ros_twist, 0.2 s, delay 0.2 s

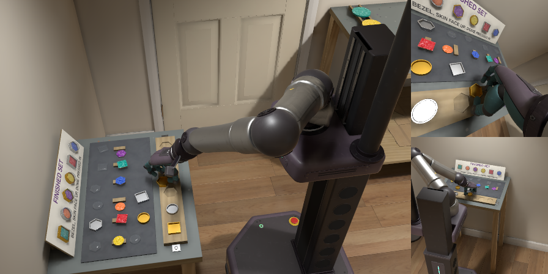R 493 -11 871, 0 0 -100, 82 -58 0, 24, tips 17 20 107, 16 74 108, 6 44 74, -10 41 66, -22 39 60. Base. Camera 486 878 1917, -10 -71 -70, -99 15 -1

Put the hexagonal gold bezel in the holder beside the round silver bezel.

twist: {linear: {x: 0.002, y: 0.000, z: -0.006}, angular: {x: 0.00, y: 0.00, z: 0.00}}
gripper: {position: 0.024}
thumb: {thumb_x: 0.000, thumb_y: 0.000, thumb_z: 0.000}
index: {index_x: 0.000, index_y: 0.000, index_z: 0.000}
middle: {middle_x: 0.000, middle_y: 0.000, middle_z: 0.000}
ring: {ring_x: 0.000, ring_y: 0.000, ring_z: 0.000}
little: {little_x: 0.000, little_y: 0.000, little_z: 0.000}
cmd_vel: {linear: {x: 0.000, y: 0.000}, angular: {z: 0.00}}
